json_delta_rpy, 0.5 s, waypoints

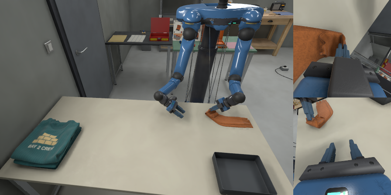R 553 -269 56, 26 81 -53, 95 -30 0, 45. L 471 -31 46, -31 -55 -77, -66 -46 59, 4. Base. Camera 1444 -433 907, -78 -9 -62, -9 100 -3

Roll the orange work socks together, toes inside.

{"right": {"position": {"x": 0.0, "y": 0.1, "z": 0.0}}, "left": {"position": {"x": 13.5, "y": 10.6, "z": -7.2}, "rotation": {"roll": -7.9, "pitch": 9.6, "yaw": 0.4}, "grip": 0.02}, "base": {"forward": 0.0, "left": 0.1, "turn_left": 0.0}}
